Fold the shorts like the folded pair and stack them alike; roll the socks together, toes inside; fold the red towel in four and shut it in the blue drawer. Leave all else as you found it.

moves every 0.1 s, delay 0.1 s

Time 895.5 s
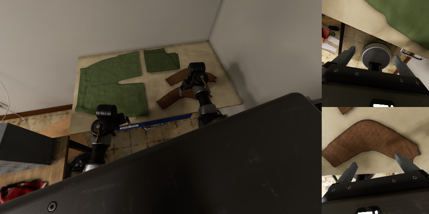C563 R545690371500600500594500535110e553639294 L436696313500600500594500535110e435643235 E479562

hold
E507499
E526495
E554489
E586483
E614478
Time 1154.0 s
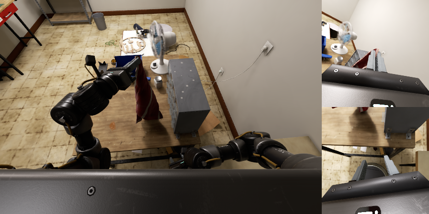C559 R518685283485582555594495534050e589630281 L477585350554505584576454454004e434640271 E500558

hold
hold
hold
hold
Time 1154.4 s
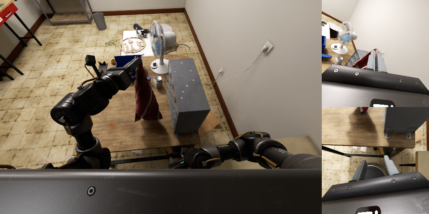C559 R518685283485582555594495534050e589630281 L477585350554505584576454454004e434640271 E500558

hold
hold
hold
hold
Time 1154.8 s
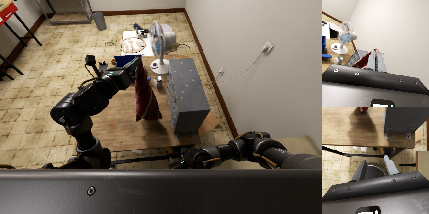C559 R518685283485582555594495534050e589630281 L477585350554505584576454454004e434640271 E500558

B495500500
B486500500
B473500500
B461500500
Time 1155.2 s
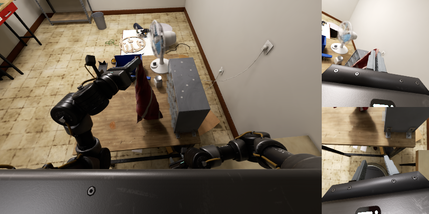C559 R518685282485582555594495534050e589630280 L477585349554505584576454454004e434640269 E500558

B451500500
B445500499
L500499498500499500500 B439500499
B436500499
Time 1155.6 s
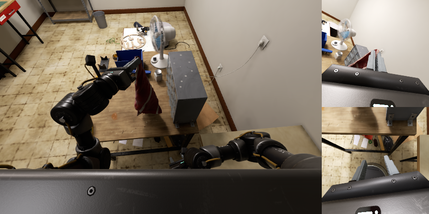C559 R518685283485582555594495534050e589630281 L477585350554505584576454454004e434640271 E500558

B435500499
B436500499
B441500499
B448500499
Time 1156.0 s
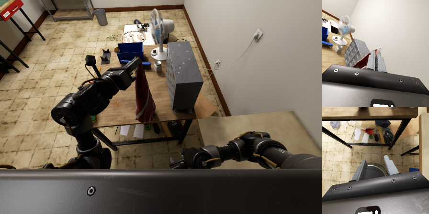C559 R518685283485582555594495534050e589630281 L477585350553505585577454455004e434640271 E500558

B457500499
B467500500
B478500500
B491500500
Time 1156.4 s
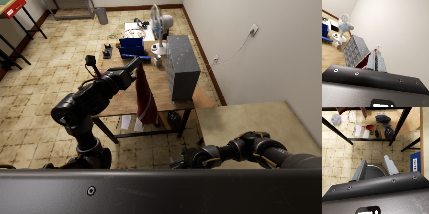C559 R518685284485582555594495534050e589630282 L477585350553505585577455455004e434640271 E500558

hold
hold
hold
hold
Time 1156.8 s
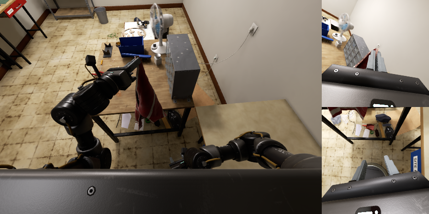C559 R518685283485582555594495534050e589630281 L477585350553505585577454455004e434640270 E500558

hold
hold
hold
hold
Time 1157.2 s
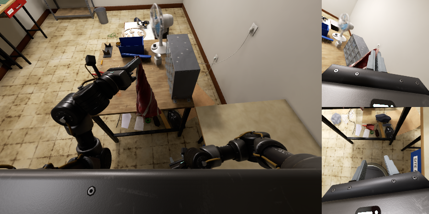C559 R518685283485582555594495534050e589630282 L477585350553505585577454455004e434640271 E500558

hold
hold
hold
hold
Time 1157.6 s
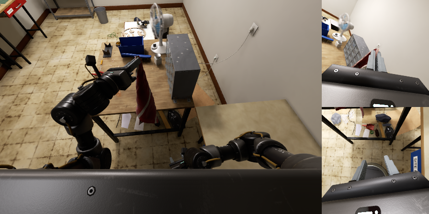C559 R518685283485582555594495534050e589630281 L477585350553505585577454455004e434640270 E500558

hold
hold
hold
hold
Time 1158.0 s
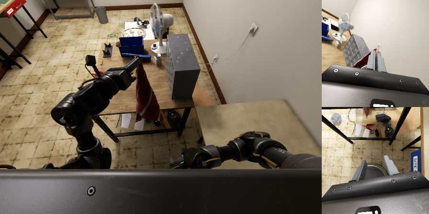C559 R518685283485582555594495534050e589630281 L477585350553505585577454455004e434640270 E500558

hold
hold
hold
hold
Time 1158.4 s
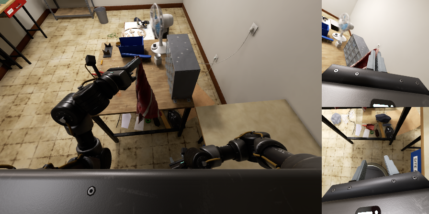C559 R518685283485582555594495534050e589630281 L477585350553505585577454455004e434640271 E500558

hold
L502493505501500500500
L504485511502500499500
L505479516502500499500
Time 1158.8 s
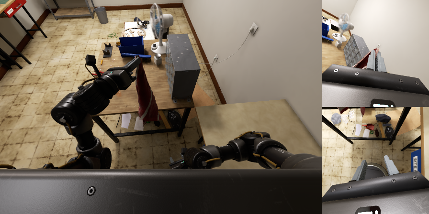C559 R518685283485582555594495534050e589630281 L477584350553505585577455455004e435640272 E500558

L506478518502500499500
L506475519503500499500
L506474519503500499500
L506474518503500499500
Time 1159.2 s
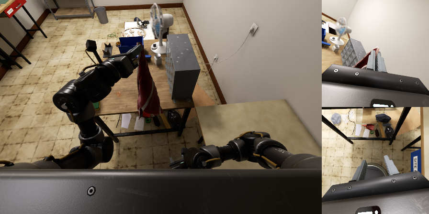C559 R518685283485582555594495534050e589630281 L480575357553501585576455453004e437635282 E500558

L506475518503500499500
L505478516e512486519
L504482513502500499500e510488515
L502489508e506493508
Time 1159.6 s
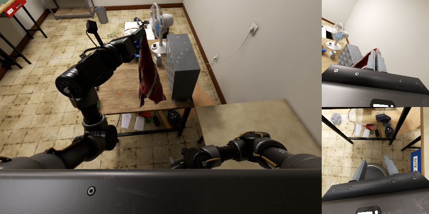C559 R518685283485582555594495534050e589630281 L482565365553498585575456452004e440628292 E500558

Le503498502
hold
hold
hold
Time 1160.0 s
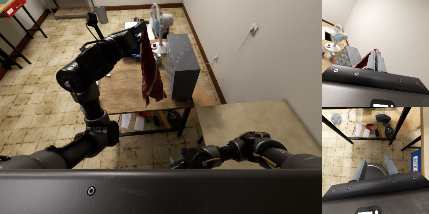C559 R518685283485582555594495534050e589630281 L483562367553496585575456451004e442626294 E500558

hold
B501500496
B504500489
B508500479
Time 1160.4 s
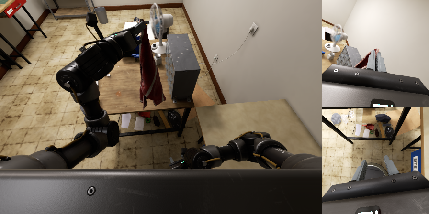C559 R518685283485582555594495534050e589630281 L483562367553496585575456451004e442627294 E500558

L502500501 B511500470
B514500461
B517499454
R501500500 B520499447
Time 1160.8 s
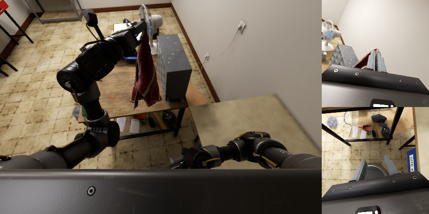C559 R518685283485582555594495534050e589630281 L483562367553496585575456451004e443627294 E500558

L501500500 B522499442
R501500500 B524499436
B526498429
L502500501 B527498425
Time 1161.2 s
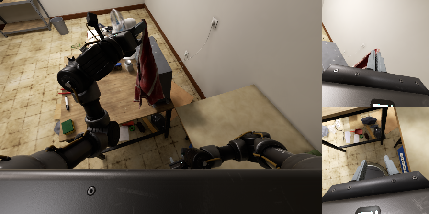C559 R518685283485582555594495534050e589630281 L483562367553496585575456451004e443627294 E500558

B529498422
B530498420
B530497418
B531497416
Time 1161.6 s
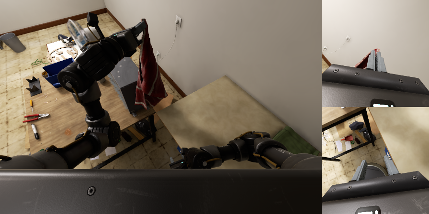C559 R518685283485582555594495534050e589630281 L484562367553496585575456451004e443627293 E500558

B530497420
B529498423
B529497423
L500499498 B528498426
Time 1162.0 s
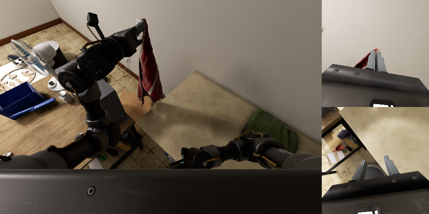C559 R518685283485582555594495534050e589630281 L484562367553496585575456451004e443627293 E500558

B526498431
B524498437
B522498441
L499499498500501500495 B519498448
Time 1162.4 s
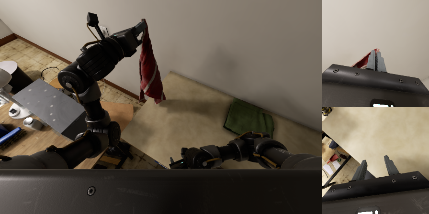C559 R518685283485582555594495534050e589630281 L484562367553496585575456451004e443627293 E500558

B516499456
B514499463
B511499471
L499499499 B507499480
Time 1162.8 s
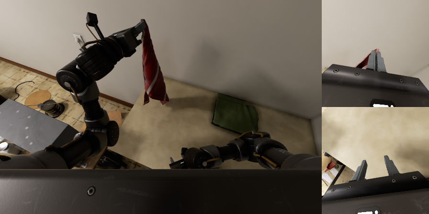C559 R518685283485582555594495534050e589630281 L483562367554497584575456451003e442626294 E500558

B503499489
R499499499 L498499497501500500500
hold
R499500499 L499499499
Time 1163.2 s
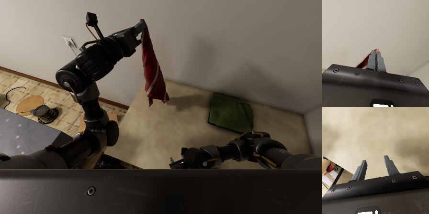C559 R518685283485582555594495534050e589630281 L483562367553496584575456451003e442627293 E500558

L500499501500500500500
hold
hold
L500500499
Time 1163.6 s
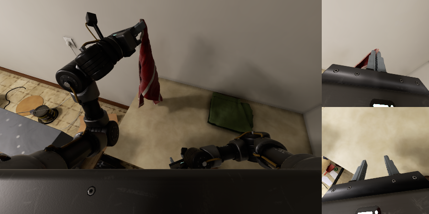C559 R518685283485582555594495534050e589630281 L483562367553497585575456451003e442626294 E500558

hold
hold
hold
B500500500
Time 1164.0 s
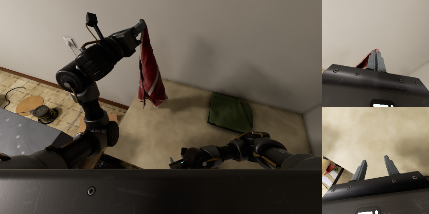C559 R518685283485582555594495534050e589630281 L483562367553496585575456451003e442627294 E500558

hold
hold
hold
hold
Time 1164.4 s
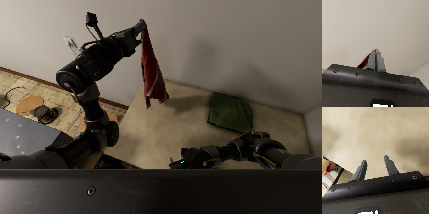C559 R518685283485582555594495534050e589630281 L483562367553496585575456451003e442627294 E500558

hold
hold
hold
hold
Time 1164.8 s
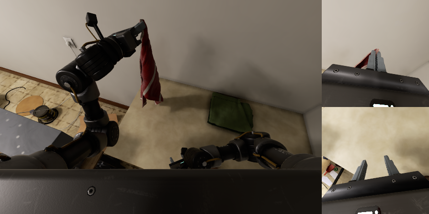C559 R518685283485582555594495534050e589630281 L483562367553496585575456451003e442627294 E500558

hold
hold
hold
hold
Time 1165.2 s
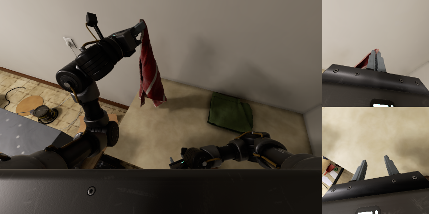C559 R518685283485582555594495534050e589630281 L483562367553496585575456451003e442627294 E500558

hold
hold
hold
hold
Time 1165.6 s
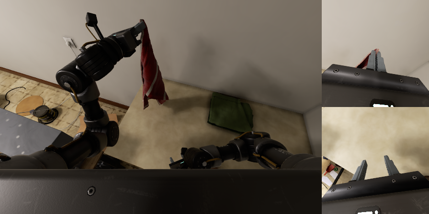C559 R518685283485582555594495534050e589630281 L483562367553496585575456451003e442627294 E500558

hold
hold
hold
hold
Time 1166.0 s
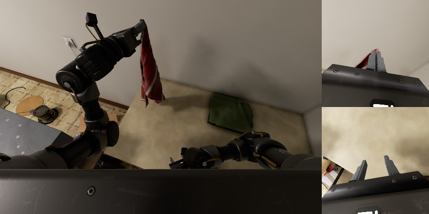C559 R518685283485582555594495534050e589630281 L483562367553496585575456451003e442627294 E500558

hold
hold
hold
hold
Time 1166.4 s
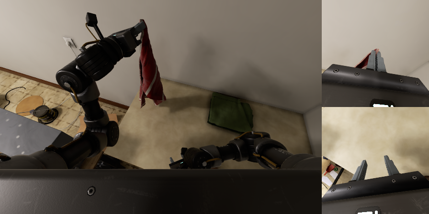C559 R518685283485582555594495534050e589630281 L483562367553496585575456451003e442627294 E500558

hold
hold
hold
hold
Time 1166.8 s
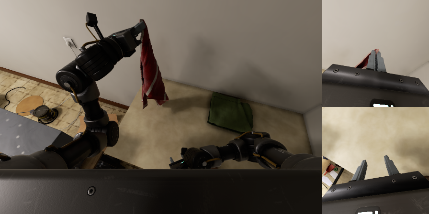C559 R518685283485582555594495534050e589630281 L483562367553496585575456451003e442627294 E500558

hold
hold
hold
hold
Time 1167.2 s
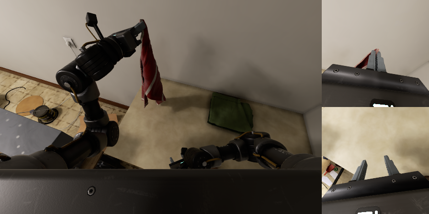C559 R518685283485582555594495534050e589630281 L483562367553496585575456451003e442627294 E500558

hold
hold
hold
hold
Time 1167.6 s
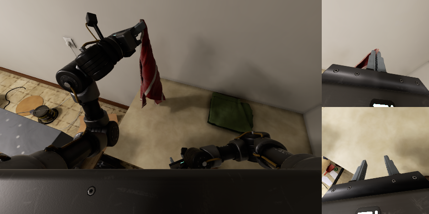C559 R518685283485582555594495534050e589630281 L483562367553496585575456451003e442627294 E500558

hold
hold
hold
hold
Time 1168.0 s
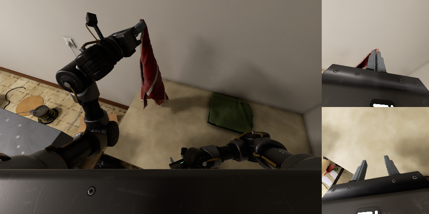C559 R518685283485582555594495534050e589630281 L483562367553496585575456451003e442627294 E500558

hold
hold
hold
hold
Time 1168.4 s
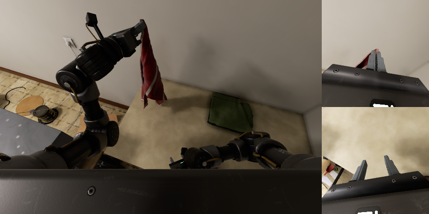C559 R518685283485582555594495534050e589630281 L483562367553496585575456451003e442627294 E500558

hold
hold
hold
hold
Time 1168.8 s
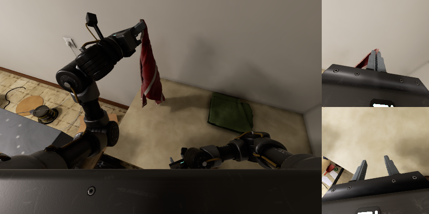C559 R518685283485582555594495534050e589630281 L483562367553496585575456451003e442627294 E500558

hold
hold
hold
hold
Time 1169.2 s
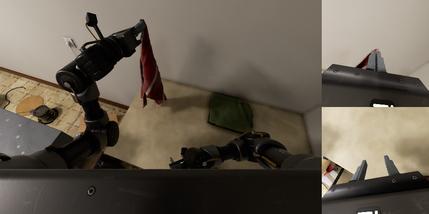C559 R518685283485582555594495534050e589630281 L483562367553496585575456451003e442627294 E500558

hold
hold
hold
hold
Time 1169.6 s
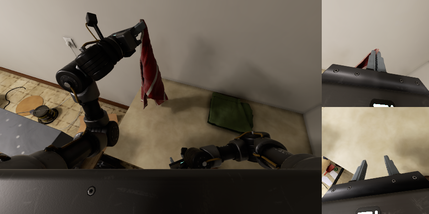C559 R518685283485582555594495534050e589630281 L483562367553496585575456451003e442627294 E500558

hold
hold
hold
hold
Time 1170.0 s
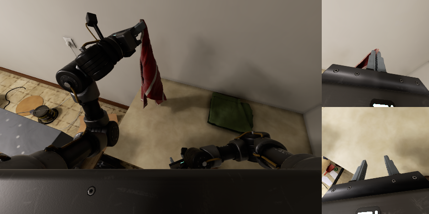C559 R518685283485582555594495534050e589630281 L483562367553496585575456451003e442627294 E500558

hold
hold
hold
hold
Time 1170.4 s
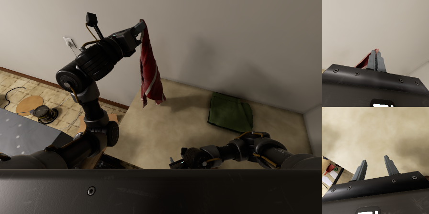C559 R518685283485582555594495534050e589630281 L483562367553496585575456451003e442627294 E500558

R500500501499501500500
R499500503498502500500
R499501504497502500500e504503493
R500501506497503500500e505503491
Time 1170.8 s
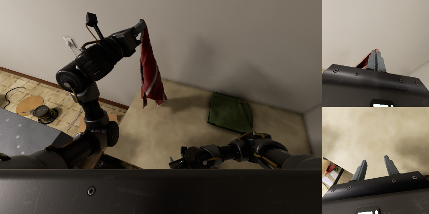C559 R518685284486583554595496532050e590631280 L483562367553496585575456451003e442627294 E500558

R501501508496504501500e507504489
R501502511495504501500e508504487
R503502513494505501500e510504485
R507501516494506501500e513505483
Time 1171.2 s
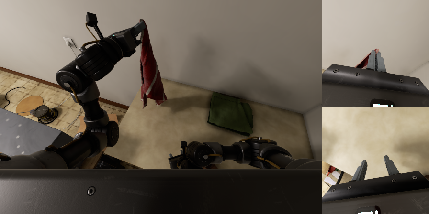C559 R518686288488586549596498527050e592632276 L483562367553496585575456451003e442627294 E500558

R510501519494506502500e514504481
R514501522495506502500e515503480
R519501524495506502500e516502479
R525501526496506503500e517500477
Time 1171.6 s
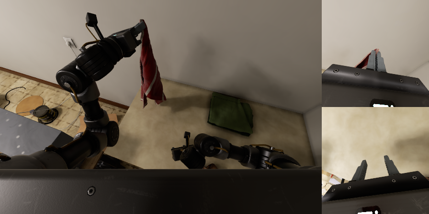C559 R523687296490590542598503518050e598634267 L483562367553496585575456451003e442627294 E500558

R531499528497506503500e519500476
R536498529498506503500e519498475
R542497529499505503500e520496475
R549495530501505502500e521495475
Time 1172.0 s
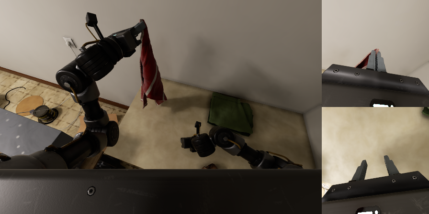C559 R537687307489592538599508510050e605634257 L483562367553496585575456451003e442627294 E500558

R554493528503505501500e521494474
R557491526504505500500e520492474
R558490523504504500500e518491475
R559487521505503499500e517491476
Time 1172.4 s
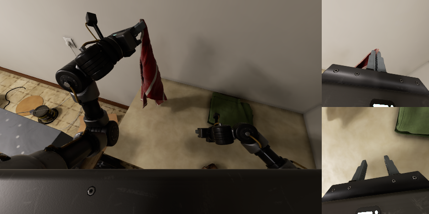C559 R559684319490590542600509503050e613632246 L483562367553496585575456451003e441626294 E500558

R560485519506503498500e516491477
R557484515506503497500e515491479
R554483513506502497500e514491481
R548483510506501496500e512491483
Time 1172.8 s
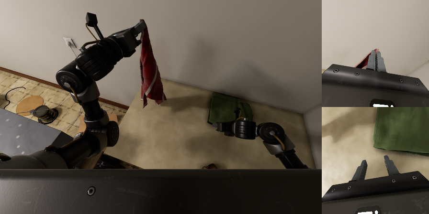C559 R584678326494587549600506500050e620628238 L483562367553496585575456451003e442627294 E500558

R542484508506501496500e509492485
R535486506505501497500e507494487
R529488504504501497500e506495491
R520491503e504497495
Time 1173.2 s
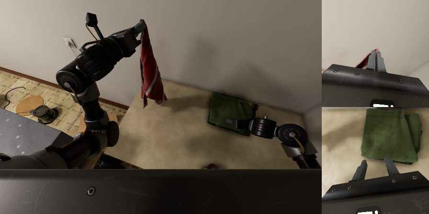C559 R601672329498583556600502500050e624624231 L483562367553496585575456451003e442627294 E500558

R512494501502500498500e502498496
R505497501501500499500e501499497
hold
hold
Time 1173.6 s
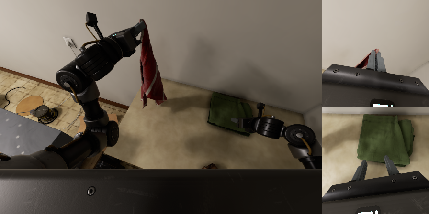C559 R605670329500582557600500500050e626623229 L483562367553496585575456451003e442627294 E500558

hold
hold
L490502498
L479504496499501501500
L474506495e450497505
